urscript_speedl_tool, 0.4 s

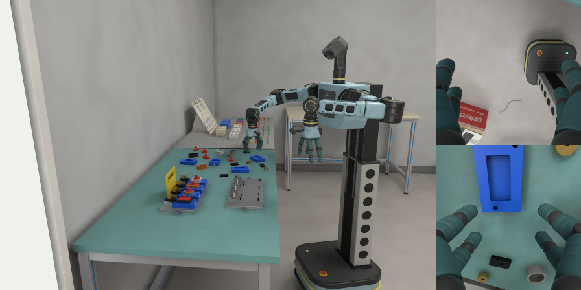R 202 555 2032, 0 100 1, -94 0 -35, 65, tips 19 -41 131, 19 40 132, -19 41 132, -19 -41 131. L 385 422 1408, 0 100 0, -14 0 99, 112, tips 19 66 131, 19 -66 131, -19 -66 131, -19 66 131. Base. Camera 621, -1 25 97, 100 3 0

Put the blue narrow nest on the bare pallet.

speedl(in_tool([0.093, -0.021, -0.002, 0.00, 0.02, -0.02]), a=5) # right
rq_move(105) # right
set_thumb([0.000, 0.000, 0.000]) # right
set_index([0.000, 0.000, 0.000]) # right
set_middle([0.000, 0.000, 0.000]) # right
set_ring([0.000, 0.000, 0.000]) # right
speedl(in_tool([0.000, 0.000, 0.000, 0.00, 0.00, 0.00]), a=5) # left
rq_move(0) # left
set_thumb([0.000, 0.000, 0.000]) # left
set_index([0.000, 0.000, 0.000]) # left
set_middle([0.000, 0.000, 0.000]) # left
set_ring([0.000, 0.000, 0.000]) # left
set_base([0.000, 0.000, 0.000])
